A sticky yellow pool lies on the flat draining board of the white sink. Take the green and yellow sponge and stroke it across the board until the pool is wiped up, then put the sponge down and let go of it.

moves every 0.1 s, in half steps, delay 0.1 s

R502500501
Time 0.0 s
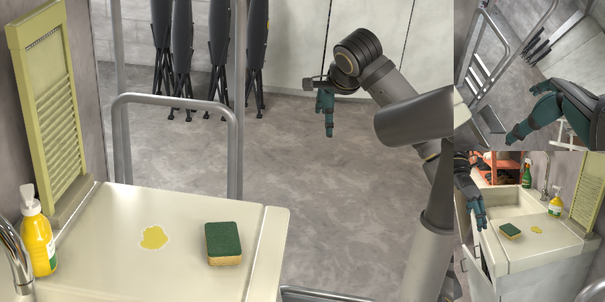C533 R557631490500600500497500600081t513490603i518589604m503590605e607636429

R500500500500496500500
R498502499499488502500
R489506493497476505500
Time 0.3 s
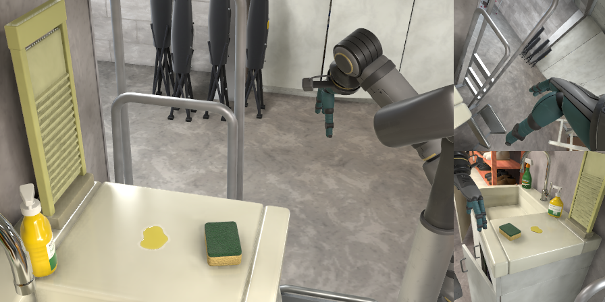C533 R557631490500600500496500600081t513490603i518589604m503590605e607636429

R484510488495464506500
R473516481496458507500
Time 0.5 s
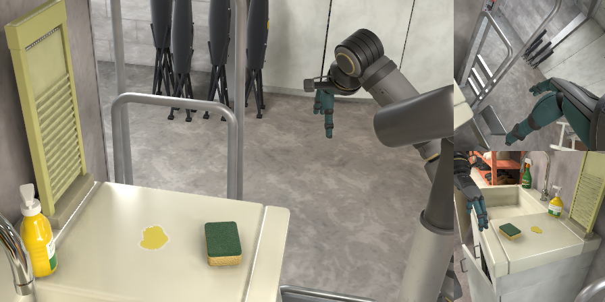C533 R556631490499600499489501599081t513490603i518589604m503590605e609635427

R463522474496454507500
R452528466494452508500
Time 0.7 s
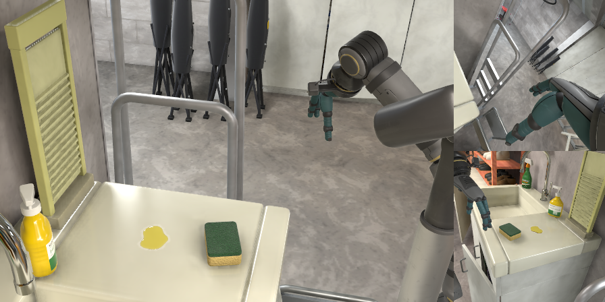C533 R553633488497600497477502597081t513490603i518589604m503590605e611635426

R442532461494452508500
R437536457494452508500
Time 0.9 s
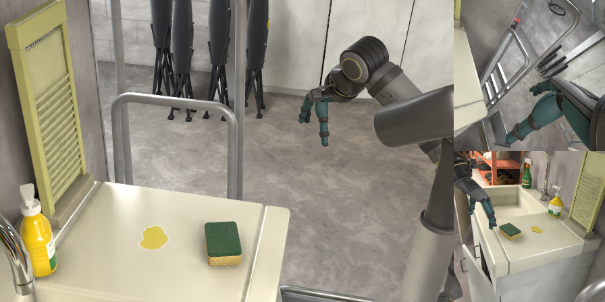C533 R549635485496600495463503593081t513490603i518589604m503590605e612635425

R432538454494452508500
R434538453496452507500
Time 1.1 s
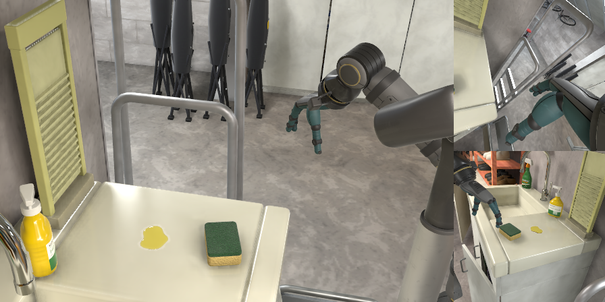C533 R543638481494600493451503587081t513490603i518589604m503590605e613635424

R432538454494452508500
R432538454494454508500
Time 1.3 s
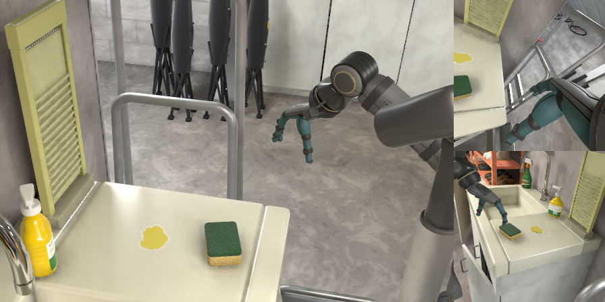C533 R537641477494599491439503579081t513490603i518589604m503590605e614635424

R432538454494454508500
R432538454494454508500
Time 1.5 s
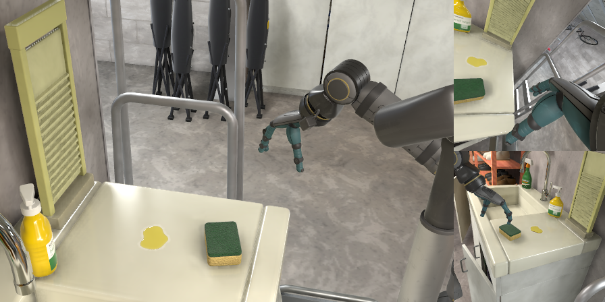C533 R531645473493599488429503570081t513490603i518589604m503590605e613635424

R434538455494452508500
R439538458494452508500
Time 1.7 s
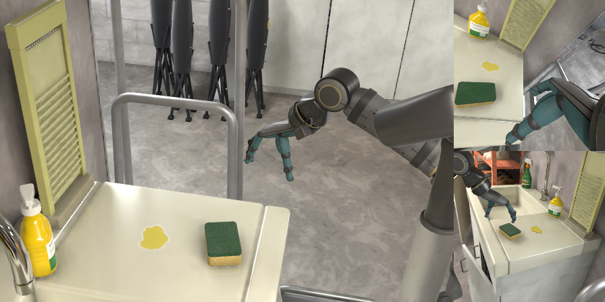C533 R525648469493599486420502560081t513490603i518589604m503590605e611635425

R442540461494452508500
R448542466495452510500
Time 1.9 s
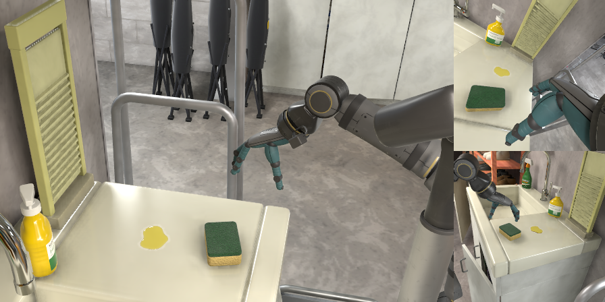C533 R520651465493598483412502548081t513490603i518589604m503590605e610635426

R450544467495452510500
R453544468495454510500
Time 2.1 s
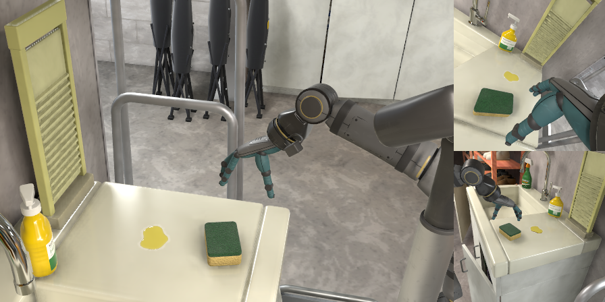C533 R515655462493598481406500535081t513490603i518589604m503590605e608635427

R455544470496454507500
R461540474496454507500
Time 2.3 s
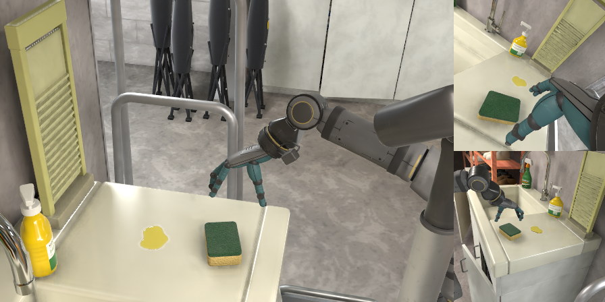C533 R511659459493597479403498522081t513490603i518589604m503590605e605636428

R469534480496452507500
R479526486494458508500
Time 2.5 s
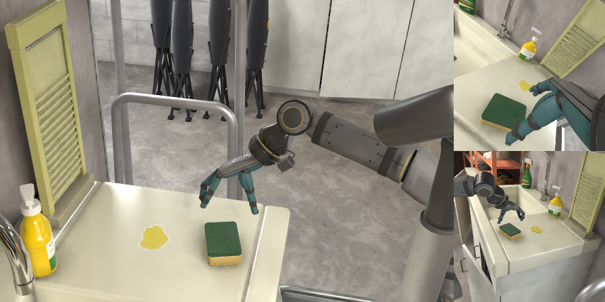C533 R508662456494597477400496509081t513490603i518589604m503590605e602637430

R487518491495466506500
R493510496497480503500
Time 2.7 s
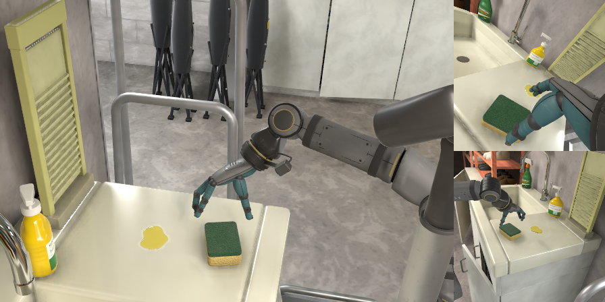C533 R506665455495597475400494497081t513490603i518589604m503590605e600638432

R498504499
hold
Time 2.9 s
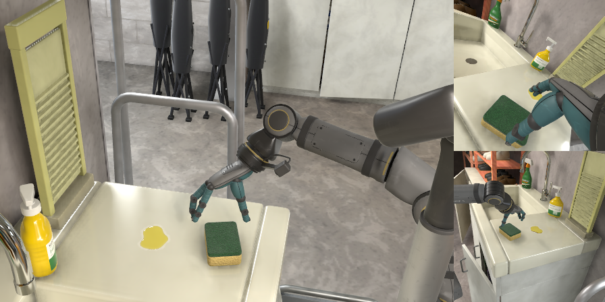C533 R505665455496596474401493491081t513490603i518589604m503590605e598638433

hold
hold
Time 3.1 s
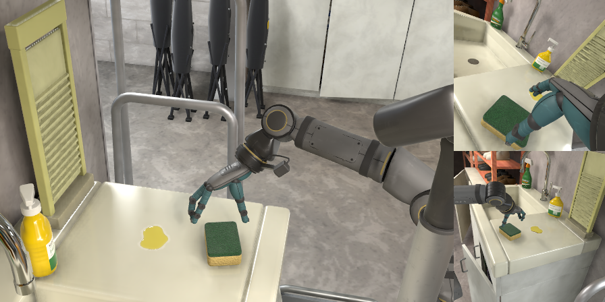C533 R505666455496596474401493490081t513490603i518589604m503590605e598638433

hold
R505498503
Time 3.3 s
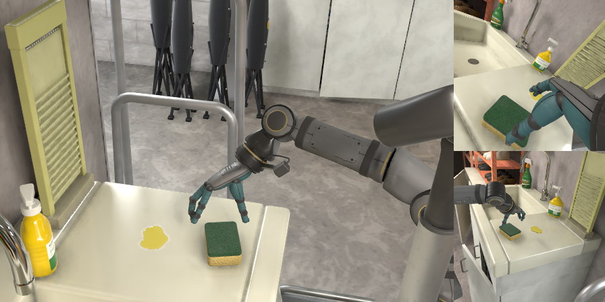C533 R505666455496596474401493490081t513490603i518589604m503590605e598638433

hold
hold
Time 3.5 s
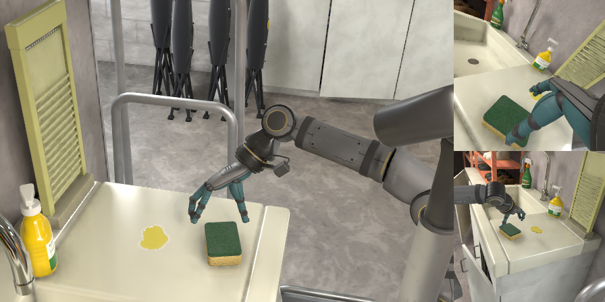C533 R505665455496596474401493490081t513490603i518589604m503590605e599638433

hold
hold
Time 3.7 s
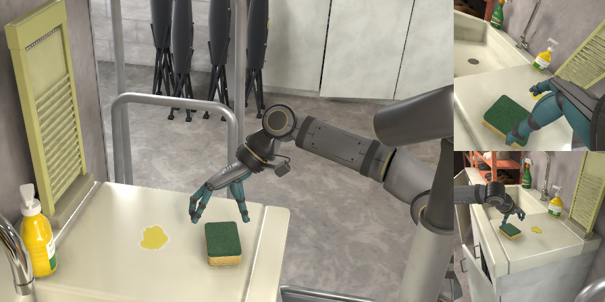C533 R505665455496596474401493490081t513490603i518589604m503590605e599638433

R504506501t500505501i500495501m500495500
R504514499
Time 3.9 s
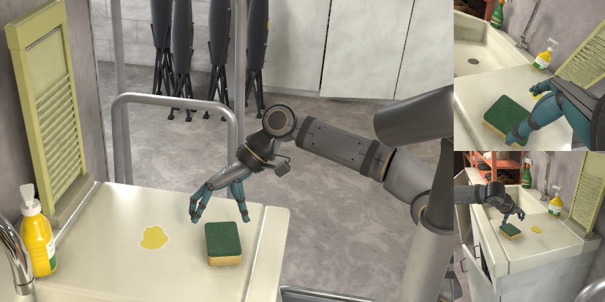C533 R505665455496596474401493490081t513490603i518589604m503589605e599638433

R506530498500498500500t500504501i500496501m500495500
R507542496t500505501i500498501m500499500
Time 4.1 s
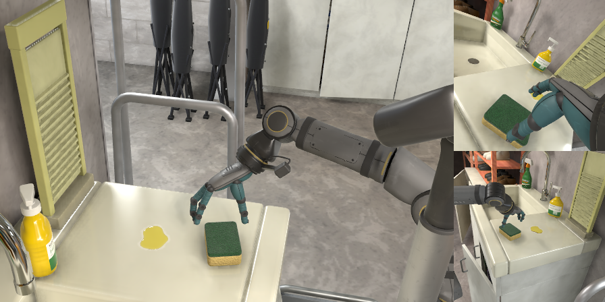C533 R505667455496596474401493490078t513494604i518584605m503585605e599638432

R509552495t500509501i500495501m500499500
R508554493t500502500i500499500
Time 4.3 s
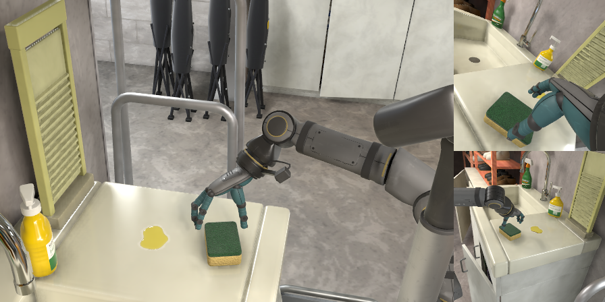C533 R506671454496596474401493490075t513497605i518583606m503584605e600638432

R507544496t500503501i500498500m500498500
R505532496t500501499i500500499m500495500
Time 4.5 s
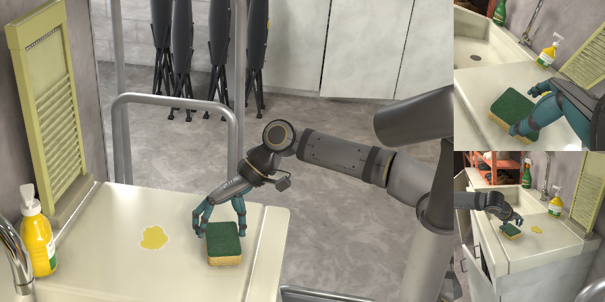C533 R506675453496596474401493490070t513500605i518581606m503584605e601637431

Ri500493499m500495500
Ri500498499m500495500
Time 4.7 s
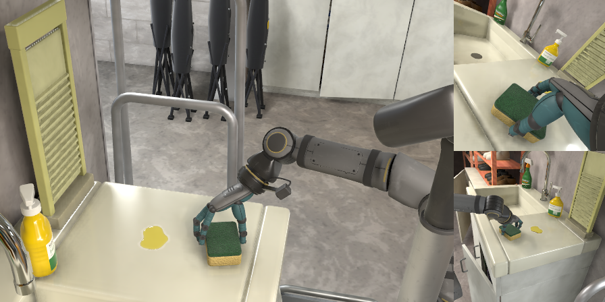C533 R506678453496596474401493490067t513501605i518580606m504581605e601637431

R502502501t500503500i500497500m500495500
Rt500502500i500499500m500499500
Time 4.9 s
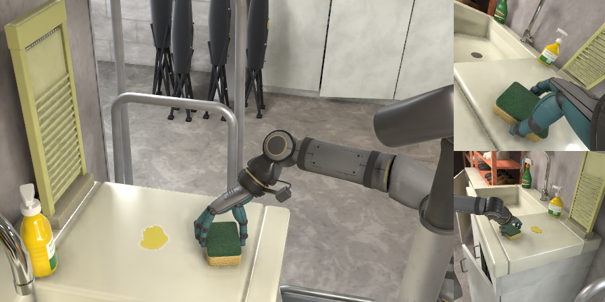C533 R506679453496596474401493490064t513501604i518577605m504578605e601637431

Rt500506500i500495500m500499500
Rt500510500i500493500m500498500
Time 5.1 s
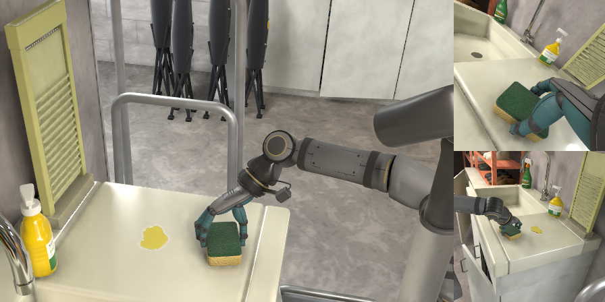C533 R506679453496596474401493490062t513502604i518577605m504577605e601637431

Rt500512500i500491500m500496500
Rt500512500i500491500m500495500
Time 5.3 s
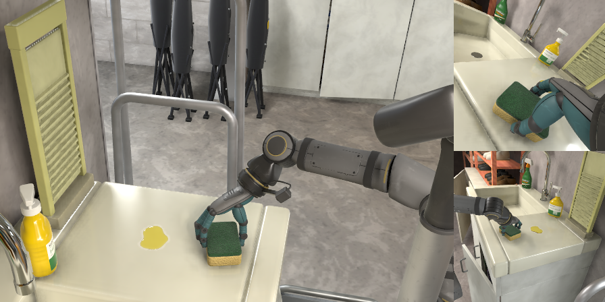C533 R506679453496596474401493490057t513506604i518574605m504576605e601637431

Rt500508500i500494500
Rt500505500m500496500
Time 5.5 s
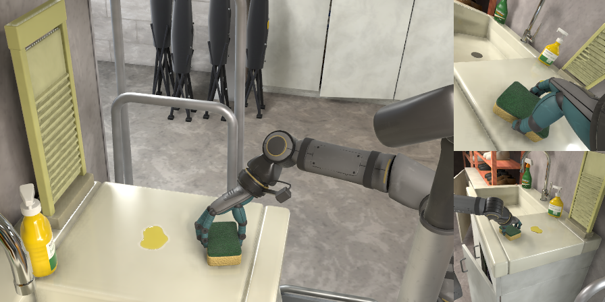C533 R506679453496596474401493490050t513509605i518571605m504574605e601637431

Rt500503500
R501494502500502500500t500502500i500498500
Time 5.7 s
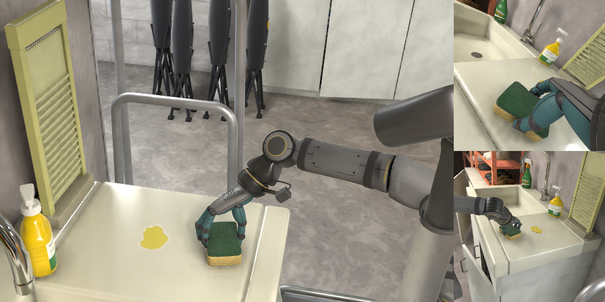C533 R506679453496596474401493490050t513509605i518570605m504573605e601637431

R499486502500506500500t500501500m500498500
R487476504500514500500
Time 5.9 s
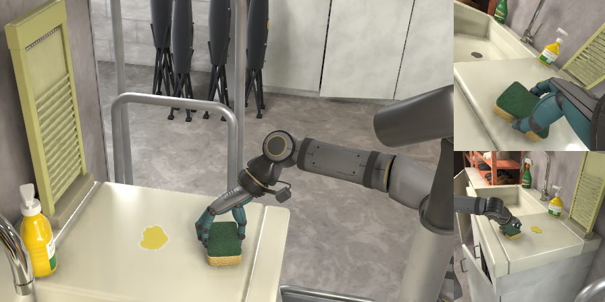C533 R506678453496596474401493490051t513508605i518570605m504573605e601637431

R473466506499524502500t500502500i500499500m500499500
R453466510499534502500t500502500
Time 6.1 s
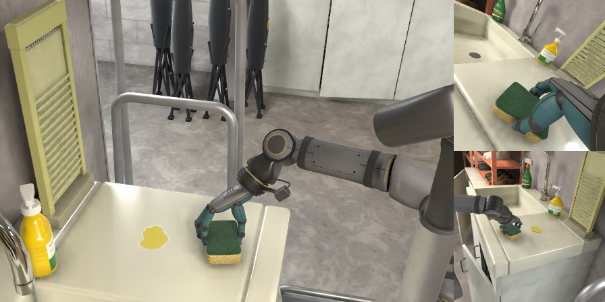C533 R505676453495596474400493494052t513507605i518571605m504573605e601637431

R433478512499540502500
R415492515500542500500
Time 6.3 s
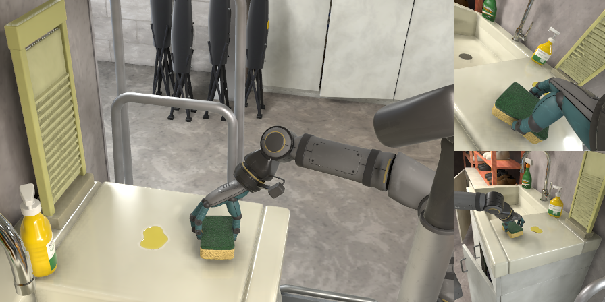C533 R501674454492596474400493504053t513507605i518571605m504573605e599638431

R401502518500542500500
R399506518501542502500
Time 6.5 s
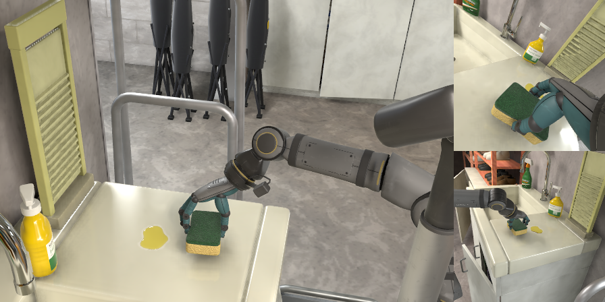C533 R493673455490596475402493516053t513506605i518571605m504573605e594640433

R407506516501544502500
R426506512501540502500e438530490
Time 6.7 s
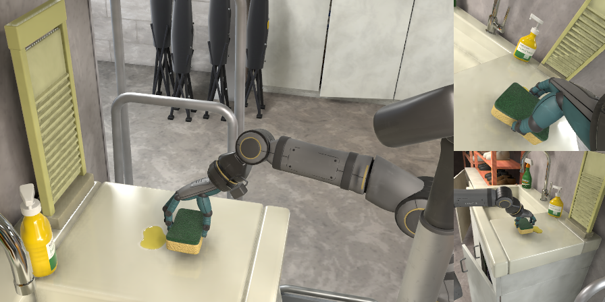C533 R484674457487596477404494528053t513506605i518571605m504573605e587643434

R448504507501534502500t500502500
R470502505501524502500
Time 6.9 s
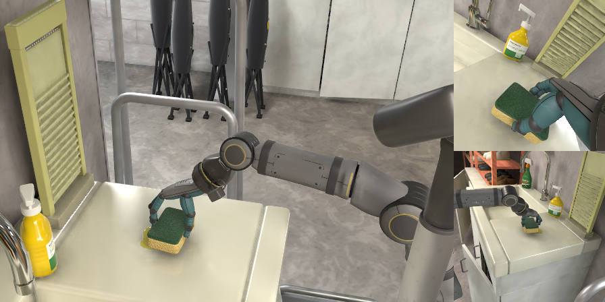C533 R478675458484596478408494539053t513506605i518571605m504573605e583645433

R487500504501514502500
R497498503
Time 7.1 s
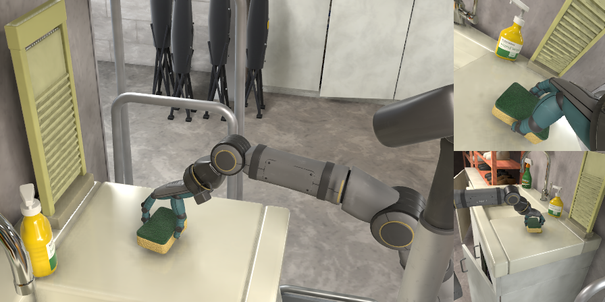C533 R475675458482596480411493545054t512505605i518571605m504573605e581646432

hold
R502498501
